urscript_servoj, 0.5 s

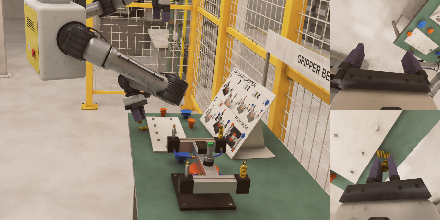R joints 64 25 -102 123 51 -109 166, 342 -108 49, 18 -38 -91, -90 -43 0, 18. L joints 96 35 -68 77 90 -115 43, 596 245 429, 0 0 -100, 0 -100 0, 94. Torso joints 367. Camera -401 -1733 740, 44 83 -34, 89 -45 6
servoj([1.1118, 0.4333, -1.7858, 2.1409, 0.8983, -1.8949, 2.8988]) # right
rq_move(205) # right
servoj([1.6758, 0.6083, -1.1955, 1.3512, 1.5623, -2.0140, 0.7573]) # left
rq_move(0) # left
set_torso([0.367])

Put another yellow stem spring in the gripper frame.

servoj([1.2675, 0.7422, -1.8555, 2.3472, 0.8195, -1.7519, 2.5427]) # right
rq_move(255) # right
servoj([1.6740, 0.6094, -1.1958, 1.3531, 1.5618, -2.0127, 0.7579]) # left
set_torso([0.368])
